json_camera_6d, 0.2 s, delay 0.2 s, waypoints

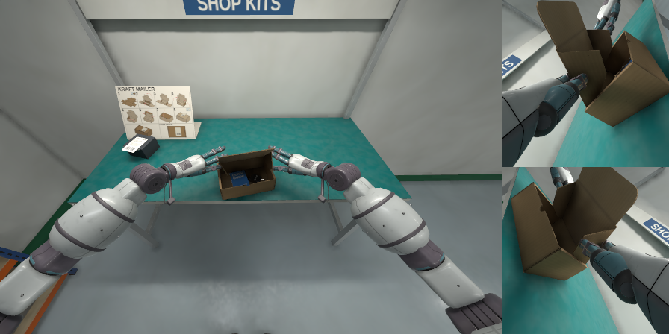R 183 5 784, -12 11 99, -80 -60 -3, 39, tips 79 126 92, 34 181 112, 6 190 126. L -216 10 772, 8 11 99, -79 61 0, 36, tips 71 -128 92, 46 -179 116, 6 -190 126. Base. Head 0 48. Camera 1458, 0 -67 -74
{"right": {"position": [0.183, 0.005, 0.784], "rotation": [-0.585, 0.794, -0.164, -0.801, -0.597, -0.033], "gripper": 0.039, "thumb": [0.079, 0.126, 0.092], "index": [0.034, 0.181, 0.112], "middle": [0.006, 0.190, 0.126]}, "left": {"position": [-0.216, 0.010, 0.772], "rotation": [0.605, 0.783, -0.142, -0.792, 0.611, -0.003], "gripper": 0.036, "thumb": [0.071, -0.128, 0.092], "index": [0.046, -0.179, 0.116], "middle": [0.006, -0.190, 0.126]}, "base": [0.000, 0.000, 0.000], "head": [0.000, 0.836]}

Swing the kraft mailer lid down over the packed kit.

{"right": {"position": [0.180, 0.007, 0.786], "rotation": [-0.559, 0.813, -0.160, -0.823, -0.568, -0.011], "gripper": 0.025, "thumb": [0.034, 0.135, 0.089], "index": [0.063, 0.170, 0.122], "middle": [0.006, 0.189, 0.126]}, "left": {"position": [-0.217, 0.012, 0.773], "rotation": [0.597, 0.791, -0.134, -0.799, 0.601, -0.015], "gripper": 0.036, "thumb": [0.073, -0.127, 0.092], "index": [0.036, -0.175, 0.121], "middle": [0.006, -0.190, 0.126]}, "base": [0.000, 0.000, 0.000], "head": [0.000, 0.834]}
